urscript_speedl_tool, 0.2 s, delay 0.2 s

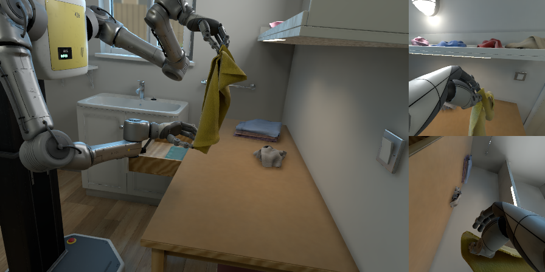R -10 384 1008, 90 28 -35, 41 -24 88, 34, tips 14 25 134, 25 76 135, 6 76 135, -12 77 131. L 46 31 952, 33 81 -49, -91 15 -38, 0, tips 19 -54 132, 26 -71 135, 6 -68 135, -12 -66 131. Base. Camera 1363, 3 33 94, 100 -8 0

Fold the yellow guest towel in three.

speedl(in_tool([-0.001, 0.005, 0.055, 0.00, 0.00, 0.00]), a=5) # right
rq_move(171) # right
set_thumb([0.000, 0.000, 0.000]) # right
set_index([0.000, 0.000, 0.000]) # right
set_middle([0.000, 0.000, 0.000]) # right
set_ring([0.000, 0.000, 0.000]) # right
speedl(in_tool([0.000, 0.000, 0.000, 0.00, 0.00, 0.00]), a=5) # left
rq_move(255) # left
set_thumb([0.000, 0.000, 0.000]) # left
set_index([0.000, 0.000, 0.000]) # left
set_middle([0.000, 0.000, 0.000]) # left
set_ring([0.000, 0.000, 0.000]) # left
set_base([0.000, 0.000, 0.00])
